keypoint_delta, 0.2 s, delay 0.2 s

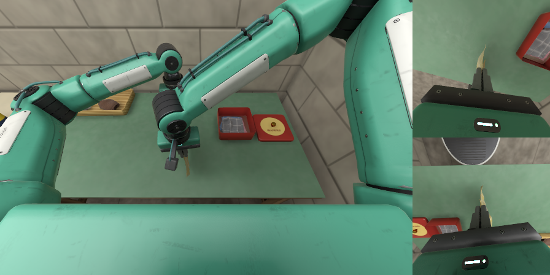R -77 415 228, -2 100 7, -99 -1 -16, 2. L -113 415 433, 1 100 -8, 99 0 16, 2. Base. Head 0 54. Camera 666, 0 81 58, 100 0 0

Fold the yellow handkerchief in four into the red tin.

R504478476498500494507500500 L542478487493499498501499504 B500500500
